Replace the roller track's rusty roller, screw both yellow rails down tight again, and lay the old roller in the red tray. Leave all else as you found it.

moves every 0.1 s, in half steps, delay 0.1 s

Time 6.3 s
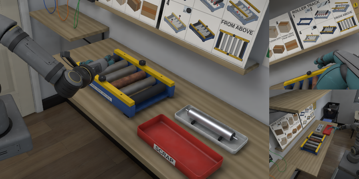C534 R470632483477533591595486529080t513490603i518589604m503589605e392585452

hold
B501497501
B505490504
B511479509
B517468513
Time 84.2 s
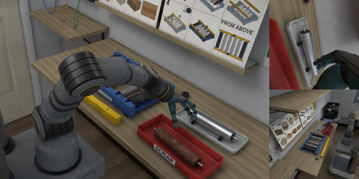C534 R551670457538582457574501567079t513494605i517586605m503585605e473594399

R573488586504492502500e582540542
R560492569e564536537
R545494550502496500500
R528496529
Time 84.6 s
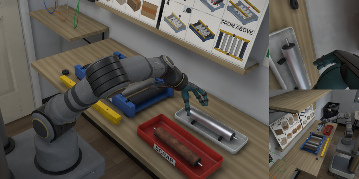C534 R562667471538583460572501570079t513494605i517586605m503585605e486600407

hold
hold
hold
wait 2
R510510499t500502500i500499500m500498500
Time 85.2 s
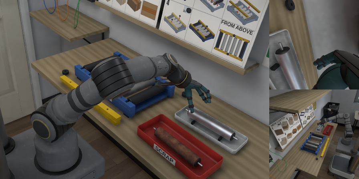C534 R565667473539583460571500570079t513494605i517586605m503585605e489602409

R518520501t500505500i500497500m500496500
R526530503i500497500m500496500
R528534502t500504500i500496500m500495500
R530534502t500504500i500496500m500495500
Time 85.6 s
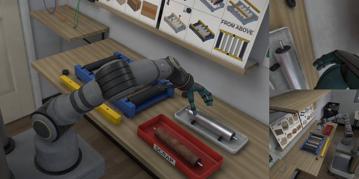C534 R568671474539583460571500570071t513498605i517582606m504582605e492604410

R530534500t500504500i500496500m500495500
R528534497500502500500t500504500i500497500m500495500
R526536493t500504500i500497500m500495500
R521536487t499504500i500496500m500495500
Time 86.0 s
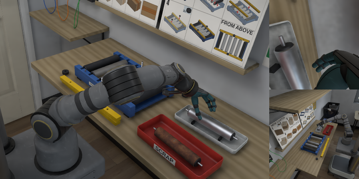C534 R573677473538583460572500569061t513503605i517577606m504575605e497609411

R519536485t500504500m500495500e516524493
R517534483t500504500i500497500m500495500
R515530485t500504500i500497500m500495500
R509520489t500504500i500497500m500495500
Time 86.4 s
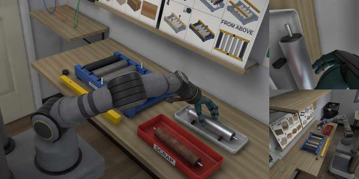C534 R576683471538583460572500569052t513507605i517574606m504570605e499612411

R506510496t500504500i501496500m500495500
Rt500504500m500495500
Rt500504500i500496500m500495500
Rt500504500i500496500m500500499
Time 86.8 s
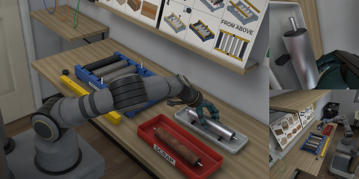C534 R577685470539583460572500569044t513511605i518570606m504565606e499614410

Rt500504500i500496500m500501500
Rt500504500i500495500
Rt500504500i500495500
Rt500504500i500494500
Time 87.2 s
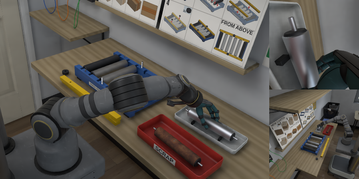C534 R577685470538583460572500569037t513515605i518565606m504566606e499614410

Rt500505500i500499500
Rt500505499i500496499m500498499
Rt501513497i499491498m500495499
Rt502520494i499485496m500492498
Rt502521494i499484496
R500496500t502521494i500484496m500492498
R500492500
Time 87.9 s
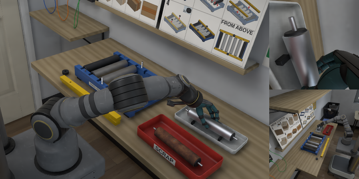C534 R577685470538583460572500569032t513518604i517563605m504564605e499614410

R500480500
R498468502t501521494
R498452502
R500442500
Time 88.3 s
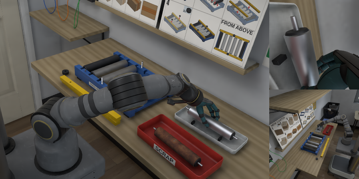C534 R577683470538583460572500569032t514518604i518563605m504563605e499612410

R500444500
R500454500e490488495
R500474500
hold
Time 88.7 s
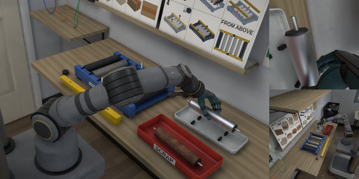C534 R577674470538583460572500569032t514518604i518563605m504563605e496609410

hold
hold
R485488513500494500500
R465478526500488500500
R438462545500480500500
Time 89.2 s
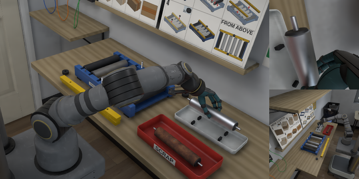C534 R577672470539583460572500570032t514518605i518563605m504563605e496609409

R421454558500474500500e468466496
R408450569500468500500e464466494
R404454571500462500500e466472492
R405466567500458500500e471478490
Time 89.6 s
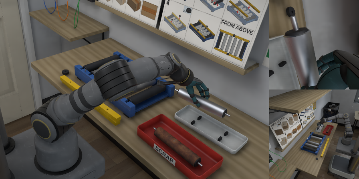C534 R565665480544583466561500579032t514518605i518563605m504563605e490603409

R411478563500454500500e481488485
R419490558500452500500e491498482
R423496556500452500500e499506482
R425498554500452500500
